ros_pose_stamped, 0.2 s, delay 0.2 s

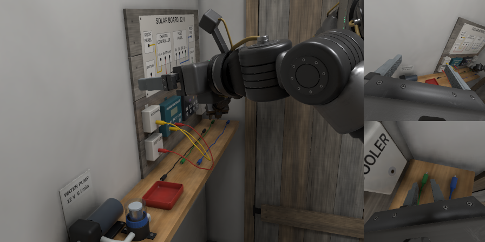R 656 -570 44, 36 -62 -69, -87 -49 0, 32. L 448 430 447, 90 -41 -15, -41 -91 -1, 110. Base. Camera 210 959 553, 36 -88 -31, -93 -36 -6
right_pose: {position: {x: 0.6558, y: -0.5705, z: 0.0438}, orientation: {x: 0.795, y: -0.463, z: 0.339, w: 0.195}}
right_gripper: {position: 0.0316}
left_pose: {position: {x: 0.4477, y: 0.4299, z: 0.4470}, orientation: {x: 0.740, y: -0.162, z: 0.638, w: 0.135}}
left_gripper: {position: 0.1100}
base: {forward: 0.0000, left: 0.0000, turn_left: 0.000}

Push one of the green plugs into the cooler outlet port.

right_pose: {position: {x: 0.6695, y: -0.5918, z: 0.0178}, orientation: {x: 0.796, y: -0.463, z: 0.337, w: 0.195}}
left_pose: {position: {x: 0.4482, y: 0.4301, z: 0.4467}, orientation: {x: 0.741, y: -0.162, z: 0.638, w: 0.136}}
base: {forward: -0.0001, left: 0.0000, turn_left: 0.000}
